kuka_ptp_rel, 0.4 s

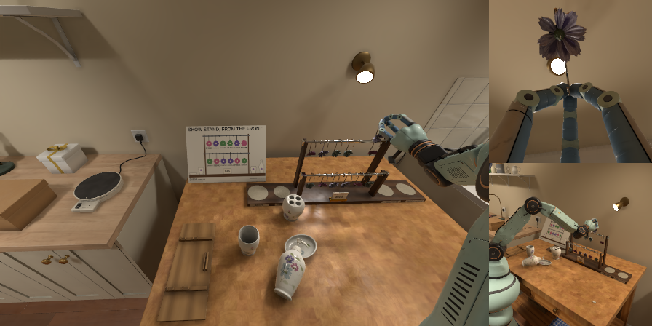R joints 41 32 92 -52 -61 -13, 654 -340 400, 99 6 11, -11 81 58, 0, tips 0 -9 147, 6 3 147, -6 3 147. Torso joints 318. Base. Camera 54 208 684, 79 -3 -61, -4 -100 0

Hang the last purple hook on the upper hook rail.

PTP_REL {A1 -3.25, A2 8.59, A3 -14.98, A4 -1.88, A5 3.47, A6 5.79}
